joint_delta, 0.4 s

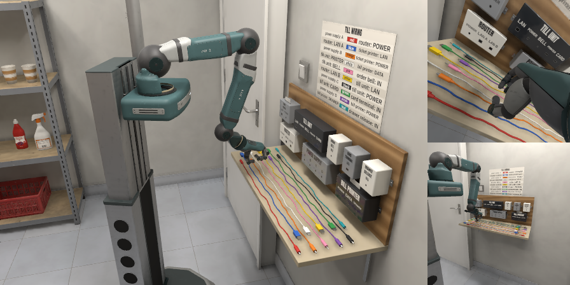R joints -24 77 125 -71 11, 421 184 942, 16 19 -97, 94 26 21, 12, tips 17 27 106, 18 65 107, 6 43 74. Torso joints 936. Base. Camera 463 -1188 1664, -15 90 -41, 99 15 -3

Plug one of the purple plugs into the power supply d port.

R454470415670528498t500502500i500499500m500501500
